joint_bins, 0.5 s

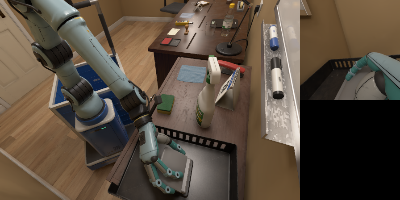R joints -39 7 11 128 -129 40 -150, 807 327 854, 55 56 -62, 78 -61 14, 74, tips 18 13 148, 26 84 149, 3 126 148, -16 115 144, -31 99 132. Camera 943 253 1336, -66 13 -74, 33 94 -13

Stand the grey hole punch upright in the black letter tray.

129 128 127 128 128 127 127 177 127 104 131 130 134 129 126 143 124 126 133 127 128 129 128
